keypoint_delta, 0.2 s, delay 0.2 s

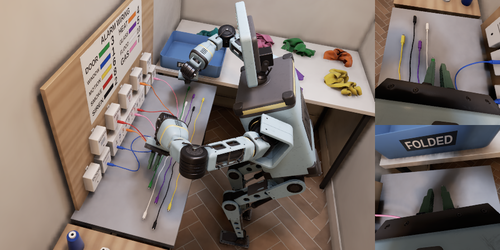R 96 1101 1551, 4 77 64, 100 0 -6, 20. L -62 1084 865, -26 77 -59, -91 0 40, 13. Base. Camera 1975, 6 69 72, 100 -9 0

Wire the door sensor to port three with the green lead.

R497519506527500504525500491 L487535472528501484519501497 B500500500
